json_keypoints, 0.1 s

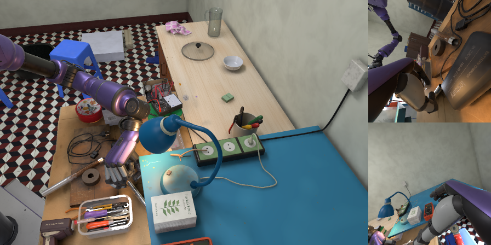R 782 -9 422, -20 87 -45, 94 30 17, 168, tips 26 -19 216, 37 182 218, 7 183 219, -22 184 213, -49 181 180. L 580 460 46, 53 -23 -82, 29 95 -8, 16, tips 29 -52 196, 30 -112 198, 11 -76 130, -17 -70 116, -37 -69 105. Camera 1103 37 1142, -35 58 -74, 85 53 2
{"right": {"points": [805.9, -113.5, 475.8, 694.0, -37.6, 405.5, 870.2, 19.3, 437.7], "thumb": [26.2, -18.5, 216.2], "index": [36.8, 182.4, 218.3], "middle": [7.0, 183.1, 219.3], "ring": [-21.9, 183.8, 212.8], "little": [-49.1, 180.7, 180.0]}, "left": {"points": [517.4, 487.9, 144.8, 585.7, 477.4, 45.1, 575.2, 443.3, 47.9], "thumb": [29.5, -51.9, 195.8], "index": [29.9, -111.8, 197.8], "middle": [11.2, -76.1, 129.5], "ring": [-17.3, -70.4, 115.7], "little": [-37.4, -68.6, 104.5]}}

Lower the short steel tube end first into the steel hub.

{"right": {"points": [806.0, -113.4, 475.8, 693.9, -37.6, 405.5, 870.1, 19.6, 437.7], "thumb": [26.1, -18.5, 216.2]}, "left": {"points": [527.7, 486.8, 139.0, 592.3, 477.8, 36.7, 581.9, 443.9, 39.3], "thumb": [29.6, -52.0, 195.8], "index": [30.0, -112.2, 197.7], "middle": [11.1, -76.1, 129.6], "ring": [-17.3, -70.4, 115.9], "little": [-37.0, -68.6, 104.6]}}
